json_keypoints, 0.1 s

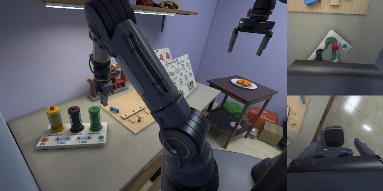R 440 -64 485, 0 0 -100, 0 -100 0, 110. L 349 538 181, 0 -1 -100, -64 -77 0, 16. Base. Camera -250 300 603, 86 6 -50, 12 -99 8
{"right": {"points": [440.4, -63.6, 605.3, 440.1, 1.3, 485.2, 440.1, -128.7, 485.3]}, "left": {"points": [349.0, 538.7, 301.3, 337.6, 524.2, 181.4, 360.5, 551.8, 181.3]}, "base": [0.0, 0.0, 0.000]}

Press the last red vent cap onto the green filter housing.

{"right": {"points": [440.6, -63.7, 605.2, 440.3, 1.3, 485.2, 440.3, -128.7, 485.2]}, "left": {"points": [332.8, 566.5, 319.1, 323.6, 555.1, 199.2, 341.5, 576.8, 199.1]}, "base": [0.1, -0.2, 0.000]}
